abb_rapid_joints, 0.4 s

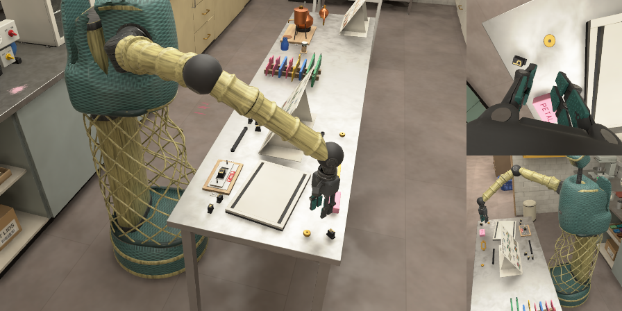R joints 110 43 29 72 125 54 -38, 848 -530 89, -1 0 -100, -73 69 1, 38. Torso joints 762. Base. Camera 733 -1677 1149, -14 79 -60, 99 17 -1
MoveAbsJ [109.5,42.8,29.1,71.6,125.1,53.6,-37.9], vmax, fine, tool0;
g_MoveTo 38.1;
Set_torso [762.3];
Set_base [0.0,0.0,0.0];

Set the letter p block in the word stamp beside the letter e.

MoveAbsJ [101.7,39.0,33.4,57.2,129.5,56.9,-42.8], vmax, fine, tool0;
